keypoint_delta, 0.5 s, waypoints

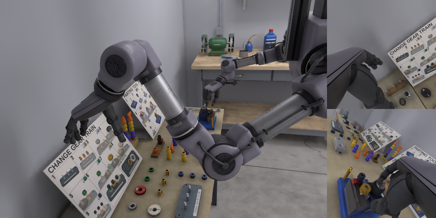R 222 647 1303, -26 95 -20, -80 -32 -51, 25, tips 15 19 124, 23 75 126, 5 44 74, -11 40 66, -27 38 59. L -186 322 514, 0 100 0, 96 0 -28, 96, tips 15 12 123, 26 -105 124, 5 -106 125, -16 -106 122, -40 -102 103. Base. Camera 759, -4 45 89, 100 8 0

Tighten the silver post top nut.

R445486517562480432562504468t500505500i499493499m500500501r500501499l500501499 L500501500 B500500500
